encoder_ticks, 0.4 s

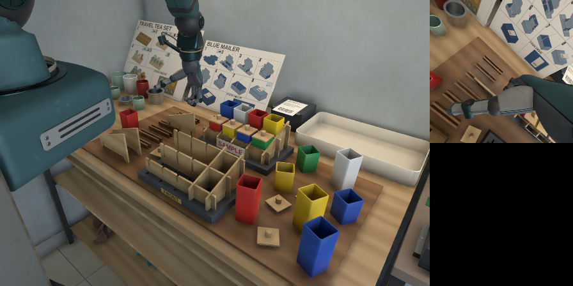R joints -1 57 87 35 20, 575 34 130, -57 20 -80, 75 -27 -60, 62, tips 81 -8 105, 22 68 98, 5 70 104. Torso joints 748. Base. Camera -184 -377 498, 80 32 -51, 37 -93 0
2038,2701,3041,2449,2280,62,81,-8,105,22,68,98,5,70,104,748,0,0,2048

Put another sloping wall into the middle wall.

2037,2702,3041,2449,2280,67,51,-14,119,23,68,98,5,70,104,748,0,0,2048
